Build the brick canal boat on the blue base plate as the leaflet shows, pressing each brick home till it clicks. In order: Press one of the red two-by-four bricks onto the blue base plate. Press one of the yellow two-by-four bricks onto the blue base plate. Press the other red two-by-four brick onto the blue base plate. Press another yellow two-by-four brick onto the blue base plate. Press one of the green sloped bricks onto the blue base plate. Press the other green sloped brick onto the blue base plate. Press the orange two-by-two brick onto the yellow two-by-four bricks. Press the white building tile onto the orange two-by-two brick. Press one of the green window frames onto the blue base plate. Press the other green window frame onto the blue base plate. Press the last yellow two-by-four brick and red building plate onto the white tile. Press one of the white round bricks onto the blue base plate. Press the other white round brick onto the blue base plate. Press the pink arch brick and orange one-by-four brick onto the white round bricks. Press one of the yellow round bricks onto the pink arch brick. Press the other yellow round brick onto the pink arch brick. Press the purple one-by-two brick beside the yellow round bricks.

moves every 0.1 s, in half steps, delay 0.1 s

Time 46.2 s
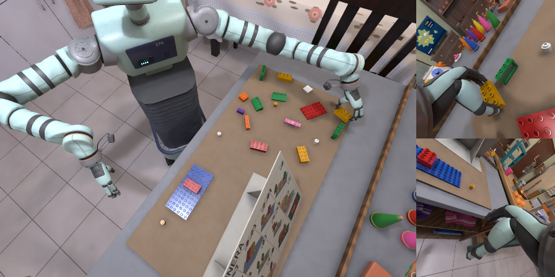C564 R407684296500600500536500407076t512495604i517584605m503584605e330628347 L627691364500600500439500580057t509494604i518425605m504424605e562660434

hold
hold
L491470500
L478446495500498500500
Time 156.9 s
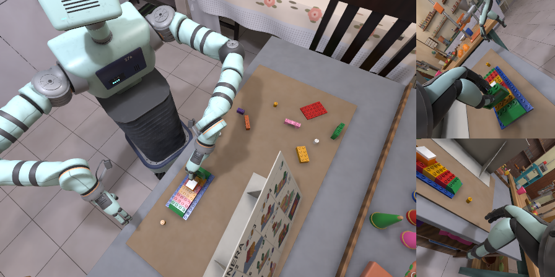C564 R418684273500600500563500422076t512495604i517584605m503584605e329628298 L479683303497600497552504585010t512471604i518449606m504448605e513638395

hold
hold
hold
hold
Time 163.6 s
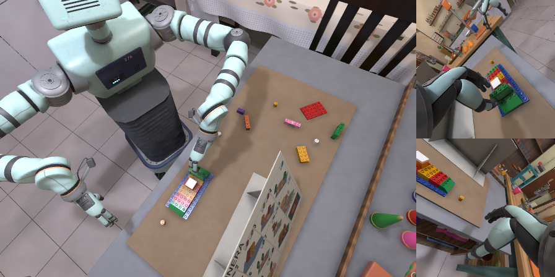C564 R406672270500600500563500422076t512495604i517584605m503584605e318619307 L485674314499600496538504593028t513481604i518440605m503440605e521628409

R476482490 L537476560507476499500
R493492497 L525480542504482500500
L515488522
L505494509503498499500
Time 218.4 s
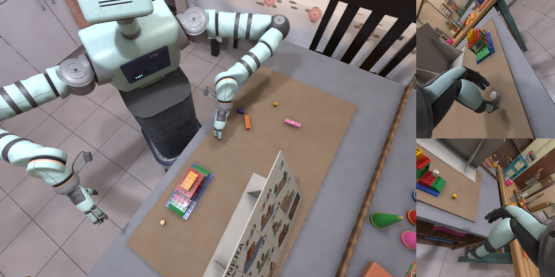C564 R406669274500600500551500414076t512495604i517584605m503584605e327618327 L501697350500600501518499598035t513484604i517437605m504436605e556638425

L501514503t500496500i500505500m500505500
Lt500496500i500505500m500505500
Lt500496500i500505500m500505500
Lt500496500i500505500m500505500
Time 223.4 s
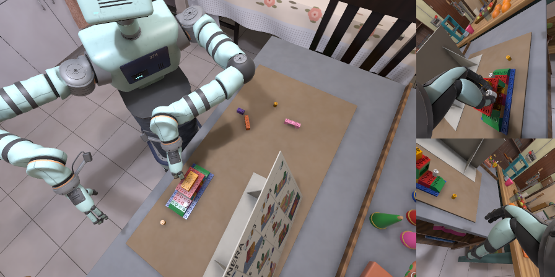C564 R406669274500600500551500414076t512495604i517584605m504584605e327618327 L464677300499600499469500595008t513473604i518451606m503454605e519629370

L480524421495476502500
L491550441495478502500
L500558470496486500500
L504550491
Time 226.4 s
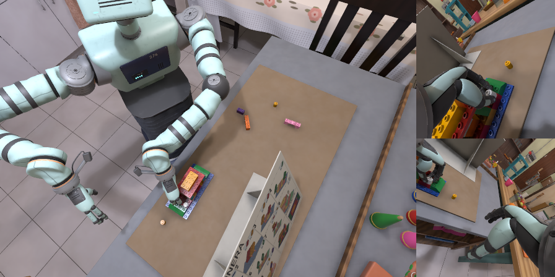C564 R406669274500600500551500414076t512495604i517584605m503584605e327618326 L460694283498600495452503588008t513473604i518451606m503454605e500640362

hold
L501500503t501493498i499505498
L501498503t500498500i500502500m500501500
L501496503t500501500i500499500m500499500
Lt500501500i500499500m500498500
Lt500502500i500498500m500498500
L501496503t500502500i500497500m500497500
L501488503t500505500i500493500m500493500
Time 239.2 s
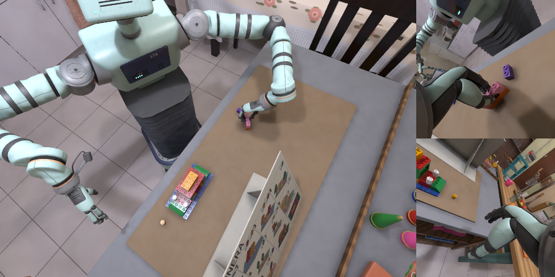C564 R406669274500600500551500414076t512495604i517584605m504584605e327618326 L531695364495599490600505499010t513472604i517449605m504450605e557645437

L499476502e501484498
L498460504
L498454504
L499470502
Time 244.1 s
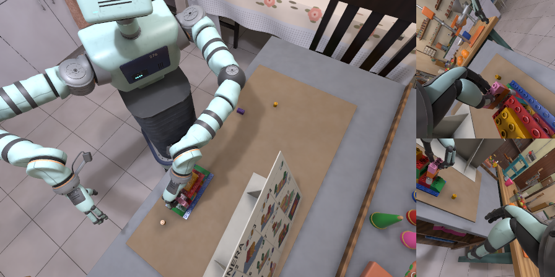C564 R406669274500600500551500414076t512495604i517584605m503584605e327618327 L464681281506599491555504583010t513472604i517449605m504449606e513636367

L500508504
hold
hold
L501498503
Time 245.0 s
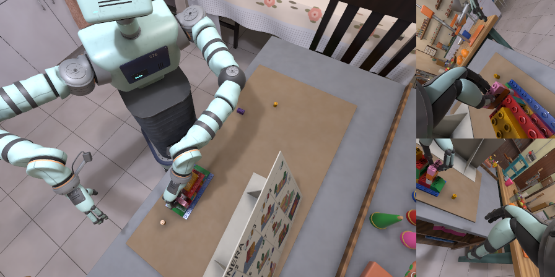C564 R406669274500600500551500414076t512495604i517584605m504584605e327618327 L464683281507599491555504583010t512472604i517449605m504449606e513637367

L501508503
L501506503
hold
hold
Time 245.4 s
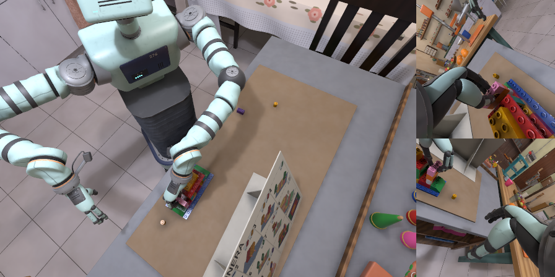C564 R406669274500600500551500414076t512495604i517584605m504584605e327618327 L464684281507599491555504583010t512472604i517449605m504449606e512638367

L501502503t502490497i500506498m500504498
L500498504t500499500i500500501m500501500
Lt500501500i500499500m500499500
L500496504t500502500i500499500m500499500
L500496504498500499500t500502500i500498500m500498500
L500494504t500502500i500497500m500497500
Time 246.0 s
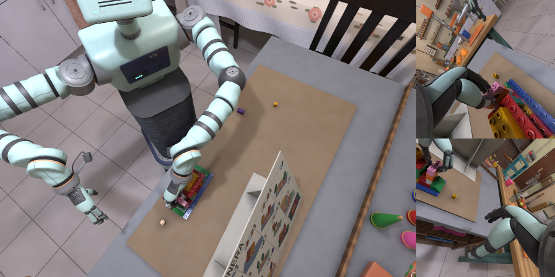C564 R406669273500600500551500414076t512495604i517584605m504584605e327618327 L464684281507599491555504583014t512474604i517447605m504447606e513637367

L500488504t500507500i500493500m500492500
L501478503i500495500
L501460503i500496500m500496499
L501446503
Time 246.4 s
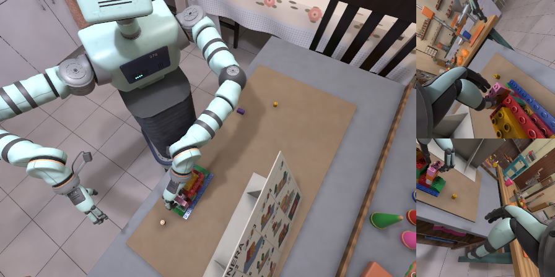C564 R406669274500600500551500414076t512495604i517584605m503584605e327618327 L464681281507599491555504583027t512480604i517441605m504440606e513635367

L498460504
Lt501500500
hold
hold
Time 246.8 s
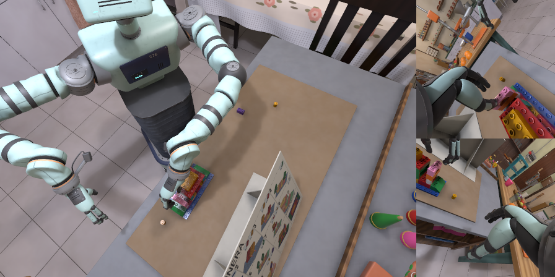C564 R406669274500600500551500414076t512495604i517584605m503584605e327618327 L464675281507599491555504583028t513481604i517440605m504440605e513633367

hold
R522504499500504500500t500504500i500497500m500497500 L508480512502496501500
R544514493500508500500t500509500i500491500m500491500 L521466522502494501500
R564526489500514500500t500513500i500488500m500488500 L545480542503490503500
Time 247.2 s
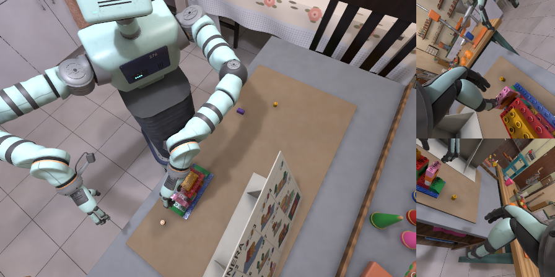C564 R411671273500600500548500412069t513499604i517580605m504580605e331620322 L466671283507599491553504585028t513481604i517440605m504440605e515630368

R578536486500518500500t500511500i500489500m500488500 L566502559505486504500e571490542
R584538487497518501500t501511500m500496500 L573516567507484505500e575494553
R584538487497520501500t500502500i500499500m500499500 L574518570507484505500
R584536487498520499500t500506500i500496500m500497500 L572520569507484505500
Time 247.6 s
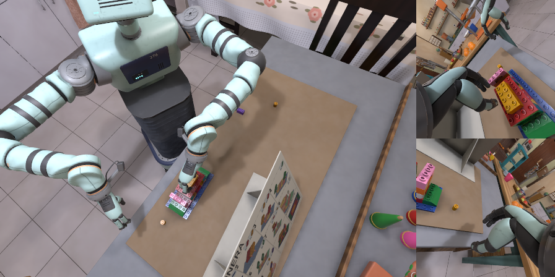C564 R428680269499600501535501406047t513511604i517570605m504571605e347630309 L481674296504600495543503590028t513481604i517440605m504440605e532629380

R585534485498520499500t501519497i500487499m500492499 L571524568507484505500
R583534484498520499500t500503500i500498500m500499500 L571528566507484505500
R579534484498518499500t500494500i501503500m500501500 L568532565505486504500
R552536490498512499500 L552530551503490503500
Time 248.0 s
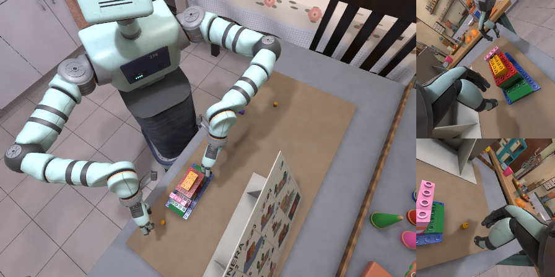C564 R446688265499600501521501402037t513517604i517565605m504568605e368637302 L496680310501600499532501595028t513481604i517440605m504440605e545631394

R523534497498508499500 L534524537
R504522500i500501500 L515512520
hold
hold
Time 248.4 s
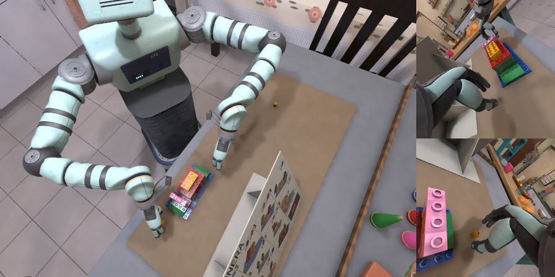C564 R450694264500600500518500402045t513511604i518568605m504569605e372641302 L501684315500600499530501595028t513481604i517440605m504440605e548633400

R499496502
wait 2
L499498502
L497498501
hold
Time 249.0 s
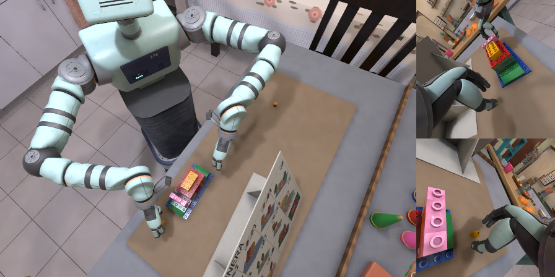C564 R450694264500600500518500402045t513511604i518568605m504569605e372641302 L501684315500600500530500595028t513481604i517440605m504440605e548633399

hold
hold
R498506499t500505500i500495500m500495500
R498516499
R498524499t500505500i500495500m500495500
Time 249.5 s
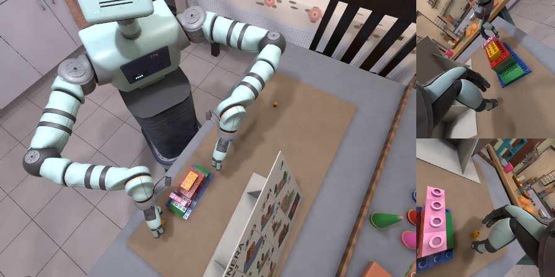C564 R449695264500600500518500402041t513513604i518566605m504566605e372642302 L501684315500600500530500595028t513481604i517440605m504440605e548633399

R499524502t500504500i500495500m500495500
R499514502t500504500i500495500m500495500
Ri500495500m500496500
Rt500504500i500495500m500496500
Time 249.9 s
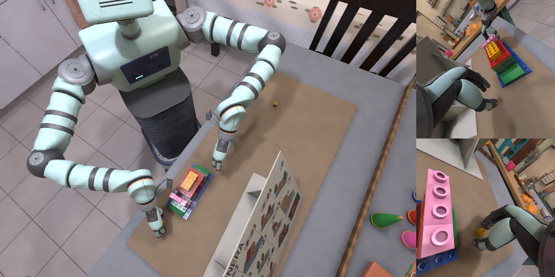C564 R449700263500600500518500402031t513517604i518560605m504561605e372644302 L501684315500600500530500595028t513481604i517440605m504440605e548633399

Rt500504500i500495500m500496500
Ri500495500m500496500
Rt500504500i500494500m500496500
Rt500504500i500494500m500496500
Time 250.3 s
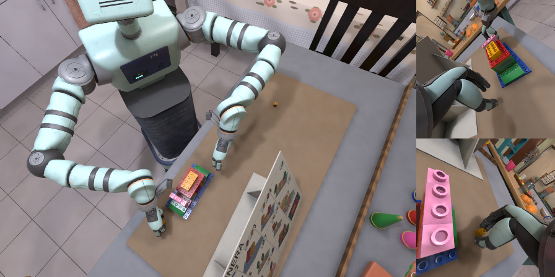C564 R449700263500600500518500402020t513521604i518553606m504555605e372644302 L501684315500600500530500595028t513481604i517440605m504440605e548633399

Rt499504500i500494500m500495500
Rt499504500i500494500m500495500
Rt500499500i500499499m500495500
R499492502m500495500
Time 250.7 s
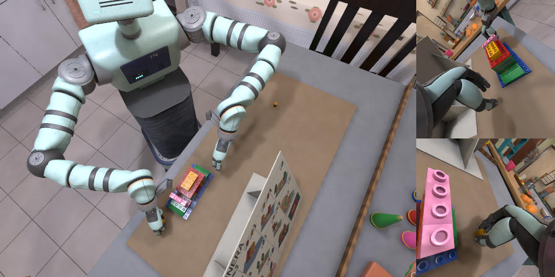C564 R449700263500600500518500402012t512524605i518548606m504550605e372644302 L501684315500600500530500595028t513481604i517440605m504440605e548633399

R499488502m500495500
R499480502m500495500
R500472504t500504500m500500499
R500464504t500509498i499497499m500500499
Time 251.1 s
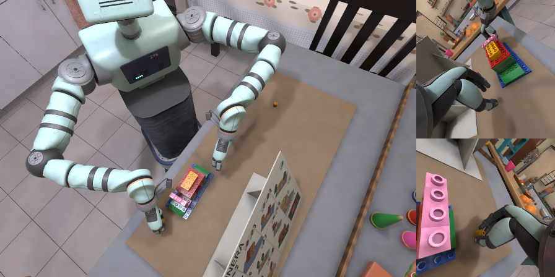C564 R449697263500600500518500402012t513522605i518548605m504545606e372642302 L501684315500600500530500595028t513481604i517440605m504440605e548633399

R499460502t500509498i499496499
R499472502t500506498m500498499
Rt500506499m500497499e504492500
Rt500507498i500494498m500496498
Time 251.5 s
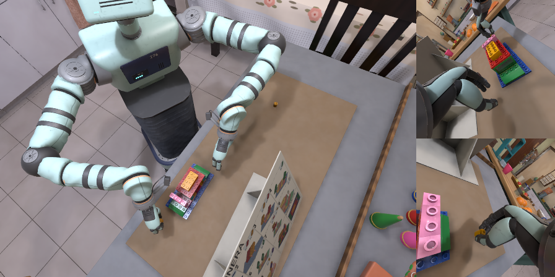C564 R450691264500600500518500402010t513525604i517548605m503546605e371639302 L501684315500600500530500595028t513481604i517440605m504440605e548633399

hold
Rt501508498
R499496502m500497499
hold
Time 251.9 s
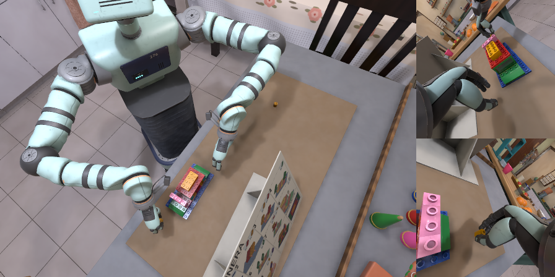C564 R449691263500600500518500402009t513525604i518548605m503546605e371639302 L501684315500600500530500595028t513481604i517440605m504440605e548633399

hold
hold
Rt500509498
hold
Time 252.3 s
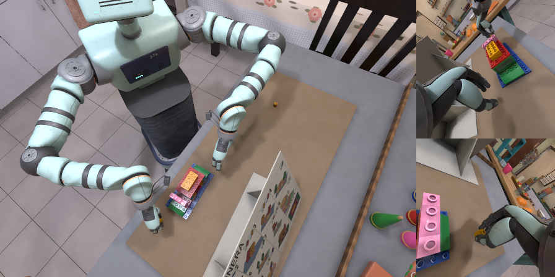C564 R449691263500600500518500402009t513525604i518548605m503545605e371639302 L501684315500600500530500595028t513481604i517440605m504440605e548633399

hold
hold
hold
R505476518500492500500
R513456534500484500500
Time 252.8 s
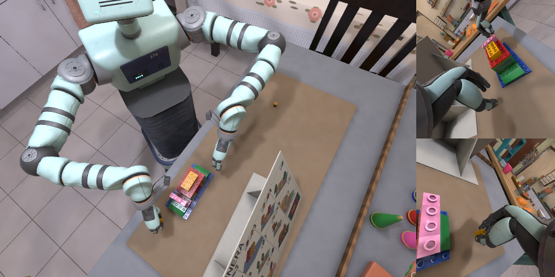C564 R450691264500600500518500402009t513525604i518548605m503546605e371638302 L501684315500600500530500595028t513481604i517440605m504440605e548633399

R522442554500478500500
R532438566501472498500
R539432570503470499500
R537436564502472501500
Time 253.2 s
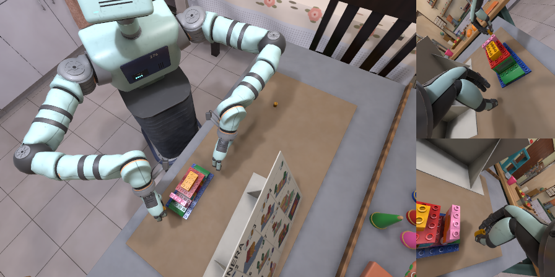C564 R456678276501600500536500407009t513525604i518548605m503546605e372632302 L501684315500600500530500595028t513481604i517440605m504440605e548633399

R526474544502478501500
R513510521503488499500
R503514508501496498500
hold
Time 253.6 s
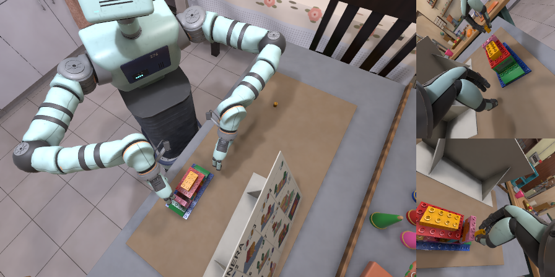C564 R461675283500600501548501412009t513525604i518548605m503546605e373632302 L501684315500600500530500595028t513481604i517440605m504440605e548633399

hold
hold
R498504499501500498500
R498510499
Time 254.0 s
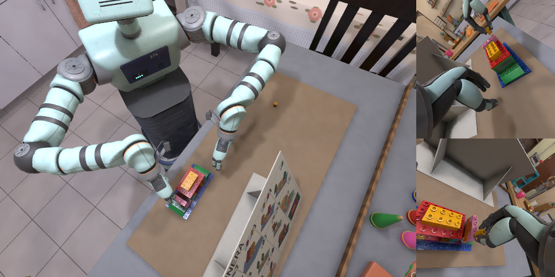C564 R460676283501600501548501412009t513525604i518548605m503546605e373633302 L501684315500600500530500595028t513481604i517440605m504440605e548632399

R498510499501500498500
R499508502
R499504502
hold
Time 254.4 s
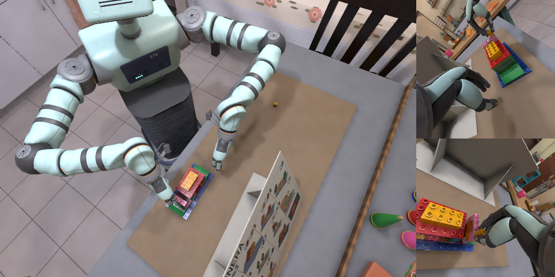C564 R460678283502600502548501412009t513525604i518548605m503546605e373634302 L501684315500600500530500595028t513481604i517440605m504440605e548633399

hold
hold
hold
hold
R497498501
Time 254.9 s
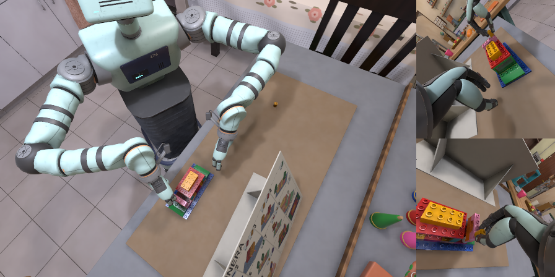C564 R460678283502600502548501412009t512525604i518548605m503546605e373634302 L501684315500600500530500595028t513481604i517440605m504440605e548633399

hold
hold
R499500502
R499504502
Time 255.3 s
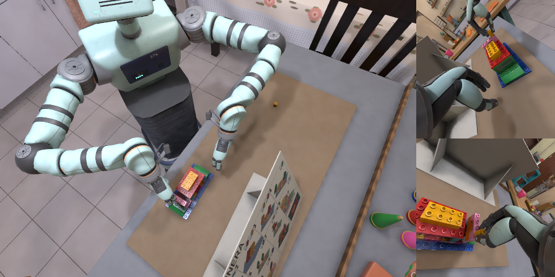C564 R460678283502600502548500412009t512525604i518548605m503546605e373634302 L501684315500600500530500595028t513481604i517440605m504440605e548633399

R499506502
R499506502
hold
hold
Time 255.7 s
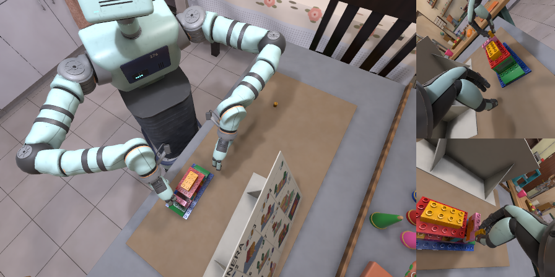C564 R460679283502600502548501412009t513525604i518548605m503545605e373635302 L501684315500600500530500595028t513481604i517440605m504440605e548633399

Rt501506498i500496498m500498499
R497498501t500502500i500499500m500499500
Rt500499500i500501500m500501500
R499498502t500499500i500501500m500502500
Rt500498500i500502500m500502500
R499496502t500498500i500502500m500503500
R499488502t500495500i500506500m500507500
R499480502t500494500i500509500m500512500
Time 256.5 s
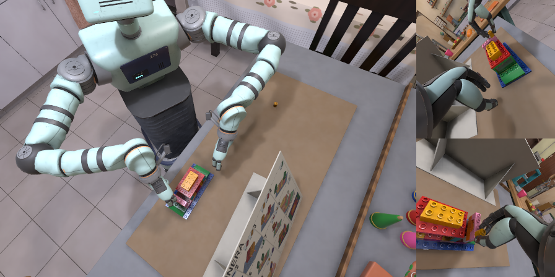C564 R460679283502600502548501412016t512522605i518552605m503550605e373634302 L501684315500600500530500595028t513481604i517440605m504440605e548633399

R499470502t500496500
R499466502t500499500
R498478504
R498490504m501501500
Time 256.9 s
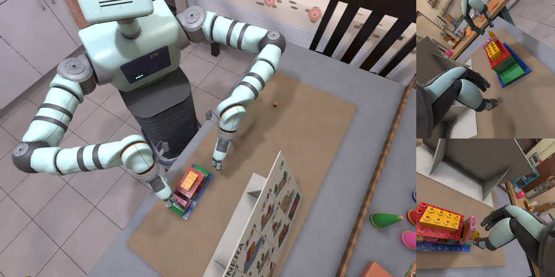C564 R460673283502600502548500412029t512518605i518559605m503559605e373631302 L501684315500600500530500595028t513481604i517440605m504440605e548632399

hold
hold
R491480500 L518496523500496500500t500503500i500497500m500497500
R479466497 L538494547500494500500t500508500i500492500m500491500
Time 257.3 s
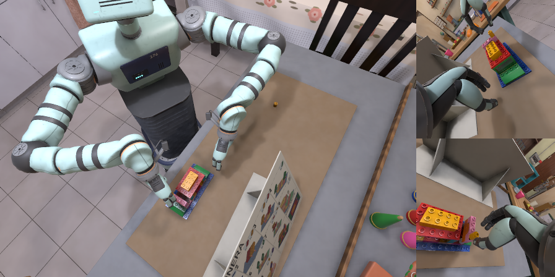C564 R459672283502600502548500412029t512518605i518559605m504560605e372631302 L502684316500600500529500596029t513482604i517440605m504440605e549632401

R452474494 L554496567500494500500t500508500
R424488489499500502500 L566500579500492500500m500495500
R408496486 L570502583500490500500
R407498483499500502500 L572504584503490499500
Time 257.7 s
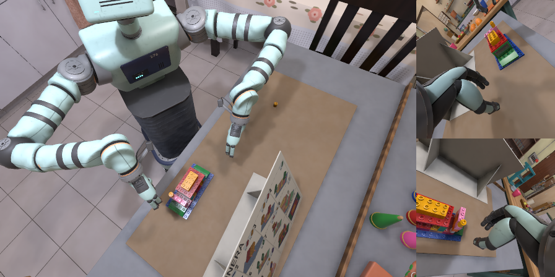C564 R445669280501600501548500412029t512518605i518559605m504560605e357628305 L516684332500600499523501597044t513489604i517432605m504432605e555630421

R410496482498500504500 L572506584503490499500
R415496485 L572508584502490501500
R432498490499500502500 L574506585500490500500
R453500492 L575506583501490498500
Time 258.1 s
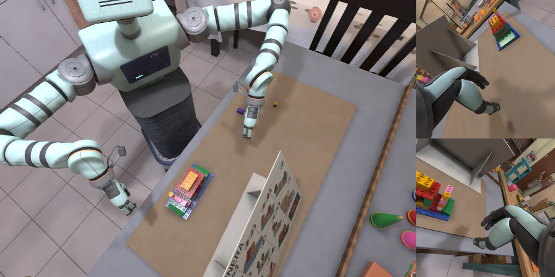C564 R427669277500600500549500413029t512518605i518559605m504560605e342625313 L532686350500600499515501599045t513489604i517432605m504432605e556626443

R476500496 L573506582503490499500
R492498499 L573504582502490501500
L573504582500490500500
L573504582500490500500
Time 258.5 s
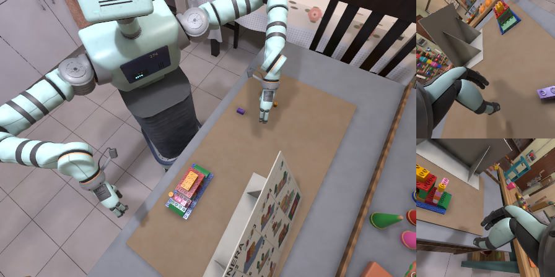C564 R424669276500600500549500413029t512518605i518559605m504560605e339625315 L549688368500600499508501600045t513489604i517432605m504432605e551619461

L572504584503490499500
L566508579503492499500
L548522556501494498500
L528530532500494500500
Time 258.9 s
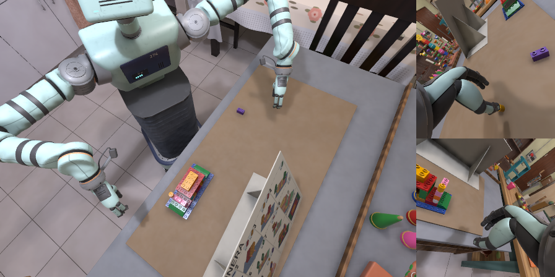C564 R424669276500600500548500413029t512518605i518559605m504560605e340625315 L563691384500600500501500600045t513489604i517432605m504432605e545613469

L511520516
L502506505501500498500
hold
L497496501
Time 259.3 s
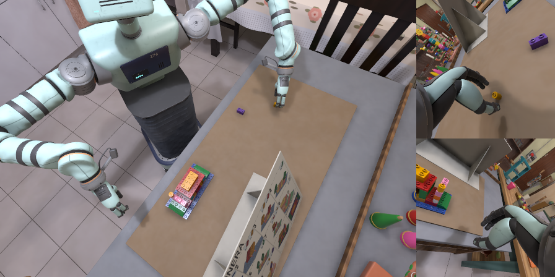C564 R424669276500600500548500413029t512518605i518559605m504560605e340625314 L564694386500600500500500600045t513489604i517432605m504432605e545614469

hold
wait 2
L498496499
hold
L497496501
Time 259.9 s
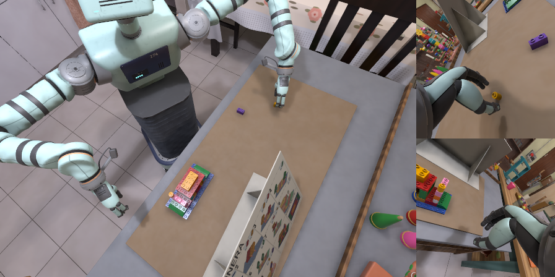C564 R424669276500600500548500413029t512518605i518559605m504560605e340625314 L564694386500600500500500600045t513489604i517432605m504432605e546614469

hold
hold
L500508500t500494500i500505500m500505500
L500520500499502502500
L500526500i500505500m500505500
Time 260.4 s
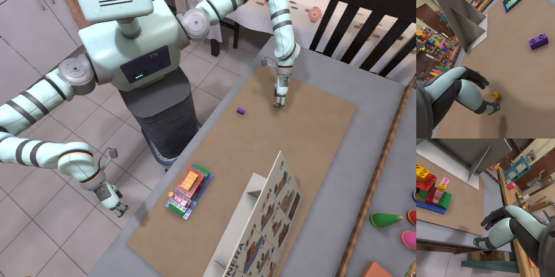C564 R424669276500600500548500413029t512518605i518559605m504560605e340625314 L564696385500600500500500600040t513487604i517435605m504434605e546615468

L499524502t500496500i500505500m500505500
L499514502t500496500i500505500m500505500
Lt500496500i500506500m500505500
Lt500496500i500506500m500505500
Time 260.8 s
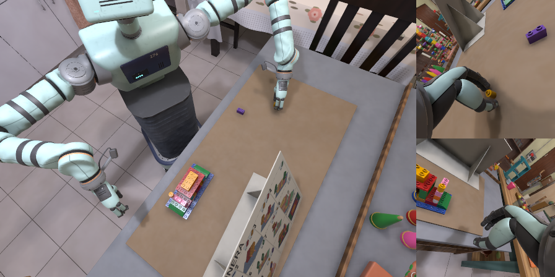C564 R424669276500600500548500413029t512518605i518559605m504560605e340625314 L564700385499600500501500600028t513482605i517441605m504440605e548616467

Lt500496500i500506500m500505500
Lt500496500i500506500m500505500
Lt500495500i500506500m500505500
Li500506500m500505500
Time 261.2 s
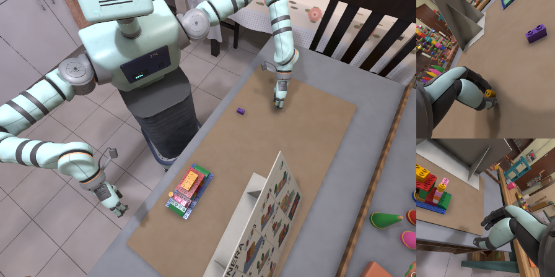C564 R424669276500600500548500413029t512518605i518559605m504560605e340625314 L564700385499600500501500600017t513477605i517448606m504447605e548616467

Lt500495500i500506500m500505500
Lt499500500i500502499m500505500
L499496502m500505500
L499492502m500505500
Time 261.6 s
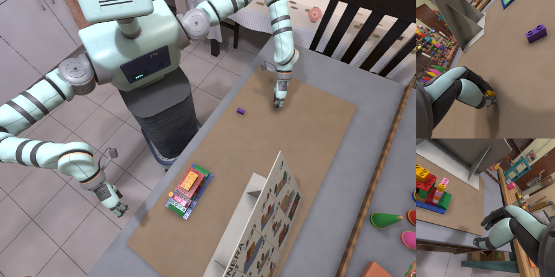C564 R424669276500600500548500413029t512518605i518559605m504560605e340625314 L564700385499600500501500600011t513476605i517452606m504452605e548616467

L499488502t501494499i500503500m500500499
L497480501t501488498i500506499m500500499
L497472501t501487497i500507498m500501499
L499464502t501490497m500503498
